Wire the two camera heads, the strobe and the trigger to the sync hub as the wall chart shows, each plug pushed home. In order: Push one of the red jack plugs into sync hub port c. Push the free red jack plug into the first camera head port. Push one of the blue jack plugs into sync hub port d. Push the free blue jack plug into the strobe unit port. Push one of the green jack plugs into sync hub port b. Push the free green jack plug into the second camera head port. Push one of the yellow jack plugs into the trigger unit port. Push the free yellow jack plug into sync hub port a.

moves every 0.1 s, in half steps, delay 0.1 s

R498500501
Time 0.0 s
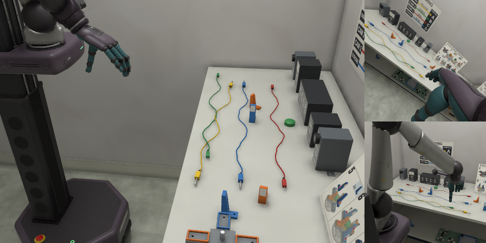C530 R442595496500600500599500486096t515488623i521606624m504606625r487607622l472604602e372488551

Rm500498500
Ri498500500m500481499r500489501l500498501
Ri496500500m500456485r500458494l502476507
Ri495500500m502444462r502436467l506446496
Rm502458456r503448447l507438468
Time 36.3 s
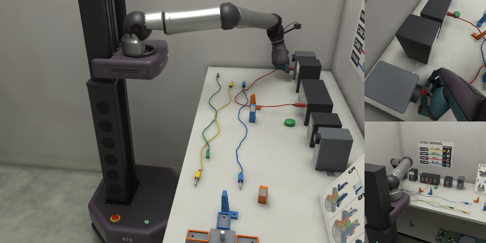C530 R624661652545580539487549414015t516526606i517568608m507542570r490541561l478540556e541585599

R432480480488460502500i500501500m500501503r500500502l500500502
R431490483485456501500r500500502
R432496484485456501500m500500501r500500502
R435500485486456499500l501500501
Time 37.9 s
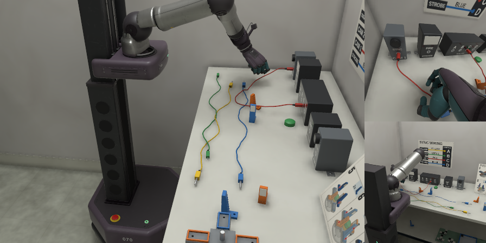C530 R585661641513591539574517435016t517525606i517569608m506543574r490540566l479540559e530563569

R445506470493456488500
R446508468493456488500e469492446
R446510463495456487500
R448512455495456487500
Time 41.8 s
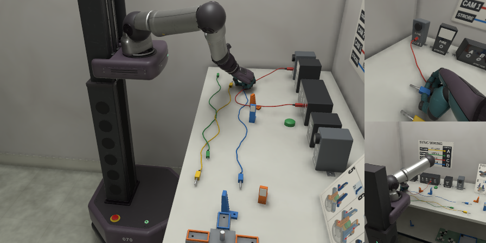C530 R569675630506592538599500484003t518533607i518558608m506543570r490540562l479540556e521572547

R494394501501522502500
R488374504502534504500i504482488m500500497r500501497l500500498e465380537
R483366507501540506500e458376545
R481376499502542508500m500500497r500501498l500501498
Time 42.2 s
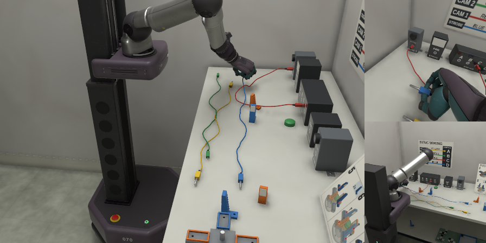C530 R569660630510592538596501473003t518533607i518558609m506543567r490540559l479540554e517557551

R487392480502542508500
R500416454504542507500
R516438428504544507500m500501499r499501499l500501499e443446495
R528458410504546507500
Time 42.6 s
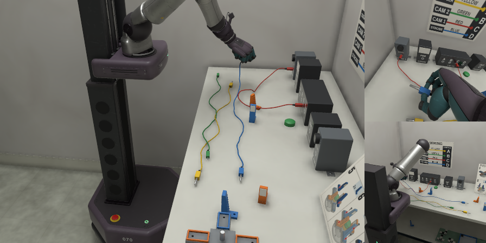C530 R567642628515592536587505451003t518533607i518558609m506543564r490541557l478541552e508540556

R536474399506548506500
R537484396506548506500m500501499r500501499
R537494396506548506500
R535502397506548506500e488508477
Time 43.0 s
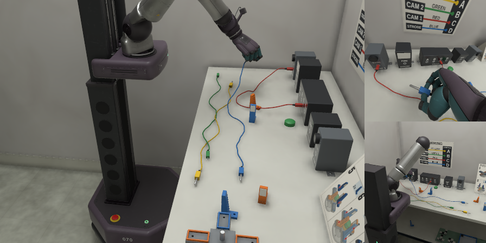C530 R573636612521592534571510430004t518533607i518558609m506545563r490542556l478542551e501535553

R533508398506548503500e494516476
R531514397506548503500e498520476
R531518397506548503500e504522478
R530522395506548503500
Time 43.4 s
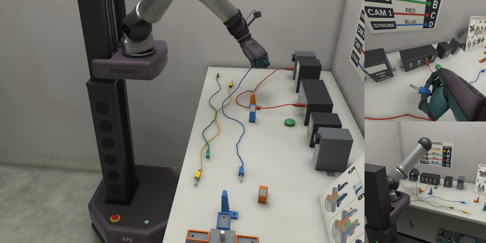C530 R579637595528591531549515414004t518533607i518558609m506545562r490542556l478542551e499537550

R530526395506548503500
R531530393507548501500
R530536391507548501500
R533544389507546501500
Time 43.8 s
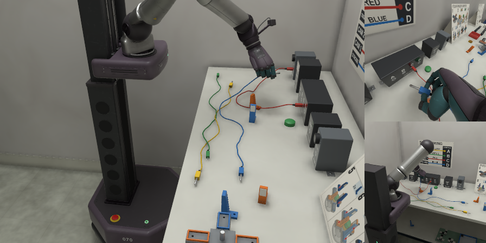C530 R585642578534590526523519405004t518533607i518558609m506545562r490542556l478542551e501541546

R534558391507546501500e526560472
R534572400507544501500e534572475
R533588414506540499500e541582480
R529588436504532498500
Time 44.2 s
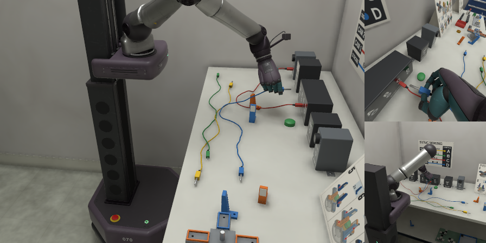C530 R591651560539589521497524403004t518533607i518558609m506545562r490542556l478542551e504550542

R521578459
R514556479
R506534490
R501518497
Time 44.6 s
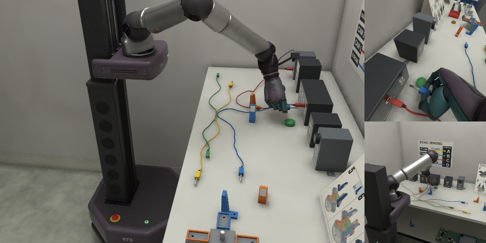C530 R595664551542589517484526405004t518533607i518558609m506545562r490542556l478542551e510561540

hold
R498502501
hold
hold
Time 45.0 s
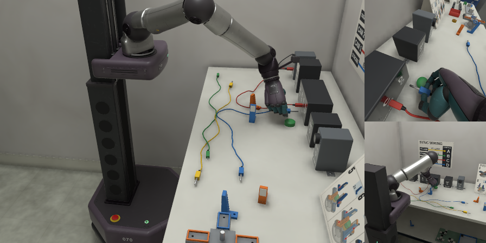C530 R596666551543589517484525405004t518533607i518558609m506545562r490542556l478542551e511562540

hold
R510496497
R522496495
R528496494
R528498496
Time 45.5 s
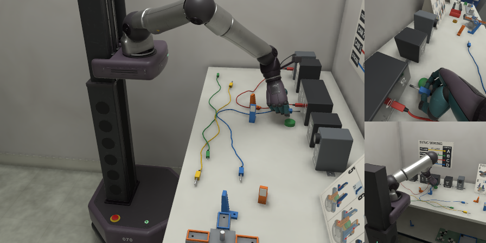C530 R598666550543589517484525405004t518533607i518558609m506545562r490542556l478542551e512563540

R523498497
R523498497
R525498496
R528498496
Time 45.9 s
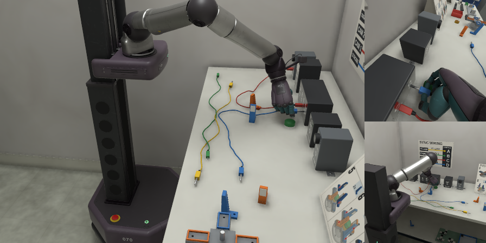C530 R603666549543589517484525405004t518533607i518558609m506545562r490542556l478542551e514565542

R529498498
R530496500
R531496499
R530496497
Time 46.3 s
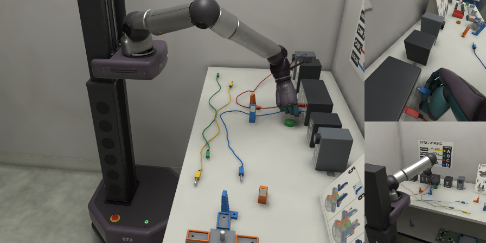C530 R606666549542589516484525405004t516533607i518558609m506545562r490542556l478542551e516567543

R533496498
R533496498
R529496498
hold
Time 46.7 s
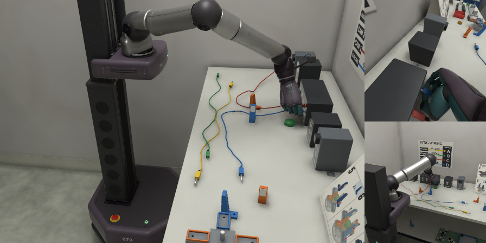C530 R610666548542589516484525405004t515533607i518559609m506545562r490542556l478542551e518569544

hold
hold
R503498501t504514493i503485491
R500500500t501505498i501495498
R497500499t500499500i500501500
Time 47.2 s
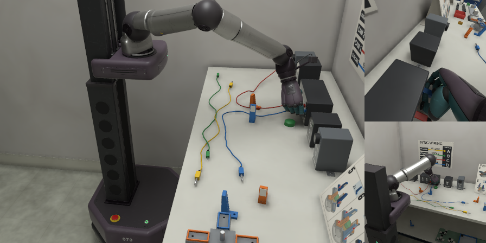C530 R611666548543589516484525405004t515533607i518559609m506545562r490542556l478542551e518570545

Rt500496500i499503500
Rt500494501i499505500
R496496500t501498500m500499503r500499502l500499501
R484480495t500493500i499509499m500499505r500498503l500500502
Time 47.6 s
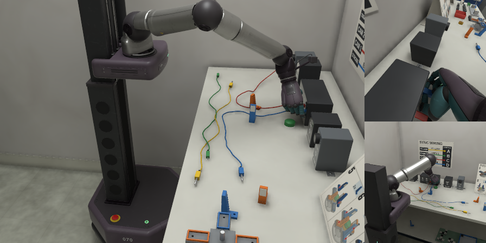C530 R611666548543589517484525405009t515530607i518561609m506545562r490542556l478542551e518569544

R469462485500502500500t501496500i499507499m500500506r500498506l500500503
R447454465497514499500t501497500i500505499m500500506r500500504l500499503
R430458447496526500500m500500506r500500503l501497504
R421474434495536503500m500499505r500500502l501497504
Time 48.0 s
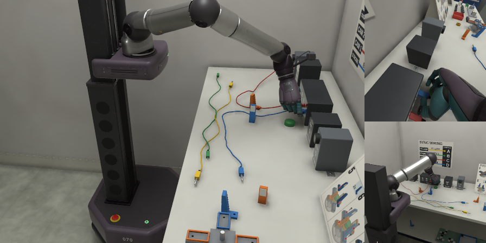C530 R607662546543589515482525405018t516524607i517570608m506544569r490540561l478541554e515565542

R422488426495542503500i500499500r500500502l501499503e468480479
R423500425493546504500r500500502
R428504425493546504500m500500501r500500502l500500501
R431506431493546504500r500500502l500500502
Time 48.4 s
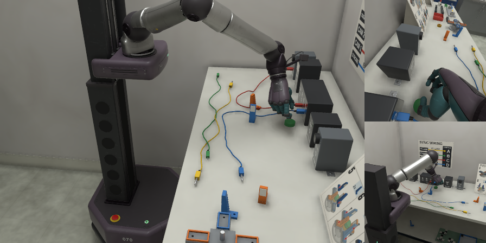C530 R594659534544590503461522410017t517525607i517569608m506543574r490540564l479539558e509560539

R434508433494546506500r500500502
R437508434494546506500
R438508436494546506500
R438506436494546506500
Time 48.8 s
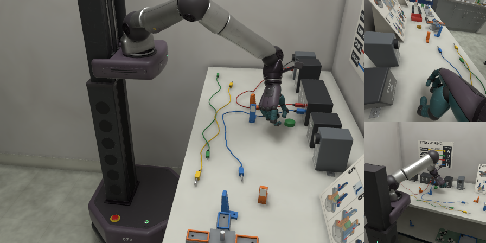C530 R583660521541591488439518423016t517525607i517569608m506544574r490540566l479539560e507560537

R439506438495544507500
R439506438495544507500
R441506437495546507500
R439508438495546507500
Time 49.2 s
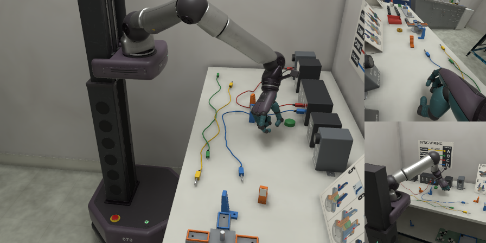C530 R573661510533591476420513441016t517525607i517569608m506544574r490540566l478539560e505561536

R438506436497546506500
R437506434498546508500
R436508432498546508500
R435508430498546508500
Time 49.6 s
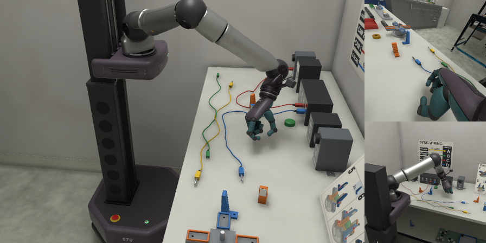C530 R563663499521592466407508464016t517525607i517569608m506544574r490540566l478539560e504565533

R431508426498544508500
R426508422498544508500
R426508422499542507500
R435508430499536507500
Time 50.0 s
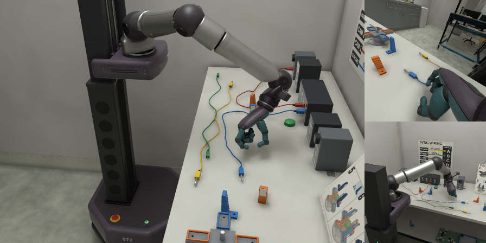C530 R551664487508592462401504489016t517525607i517569608m506544574r490540566l478539560e503570530

R449506448500526504500
R469502467499516503500
R480500484
R489498492498504501500
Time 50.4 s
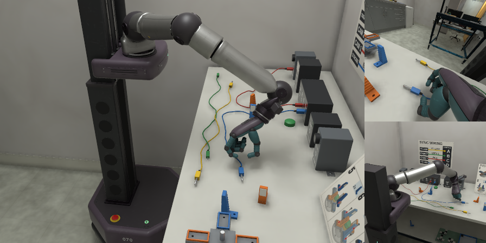C530 R542666477498592461400501506016t517525607i517569608m506544574r490540566l478539560e501576527

hold
hold
hold
hold
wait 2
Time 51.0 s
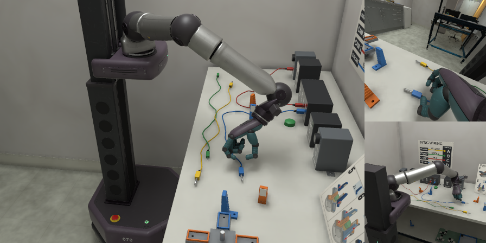C530 R541666475497592461400500508016t517525607i517569608m506544574r490540566l478539560e501576527

R499498503
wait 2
R499508494
R498518483
R498532479
R497538481
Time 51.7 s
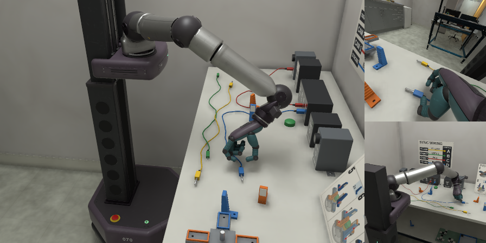C530 R541668474497592461400500508016t517525607i517569608m506544574r490540566l478539560e501578527

R496538488
R497534495t501505500i501495500
R497524499500500500500
R498514501i501495500
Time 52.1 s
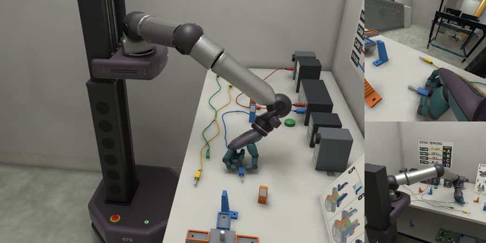C530 R541674472497592461400500508013t517527607i518566608m506544574r490540566l478539560e502583527

Ri500495500
Rt500501500i500495500
Rt500502500i500495500
Rt500503500i501495500
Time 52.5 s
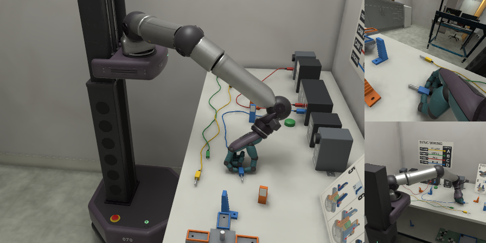C530 R541675471497592461400500508007t517530607i518560608m506544574r490540566l478539560e503585527

Rt500504500i501495500
Rt500502498i500496498l500500499
Rt501509495i501491494m500500497r500500497l501501498
Rt502515490i503485489l501500497
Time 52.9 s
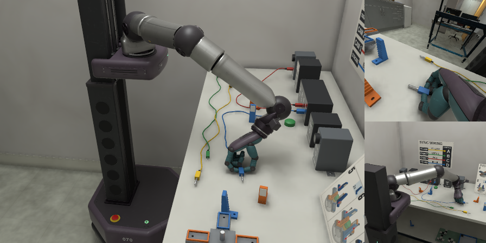C530 R541675471497592461400500508004t517532607i518558609m506544574r490540566l478539560e503585527

Rt502517491i503484489m500500497r500500497l501501497
Rt502518490i504482489m500500497r500500497
Rm500500497r500500497l501500498
R499496503i503482488m500500497r500500497l500500498
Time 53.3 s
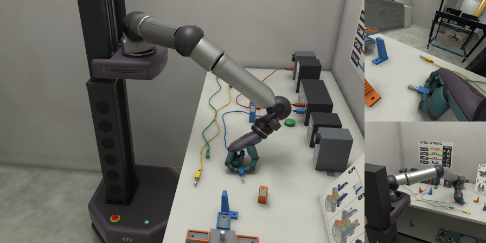C530 R541675471497592461400500508003t518533607i519558609m506544570r490540562l479540556e503585527

R500478504m500500497r500500497l500500498
R500452509500498500500
R501418522500492500500m500500497r500501497l500501498
R504394541500486500500
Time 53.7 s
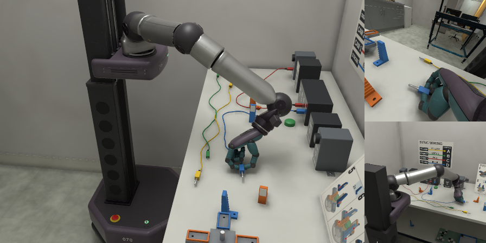C530 R541671472497592461400500507003t518533607i518558609m506544567r490540559l479540554e502583527

R507388564500480500500m500500497l500501498
R513394586500476500500e468394517
R516408605500474500500m500501498r500501499l500501499
R515422617500472500500
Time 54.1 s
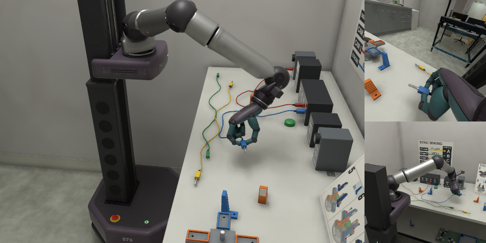C530 R543654483502592461400500495003t518533607i518558609m506544563r490541557l478541552e498565528

R517434625500470500500
R520446630500468500500r499501499
R524454633501468502500
R528462635501466502500
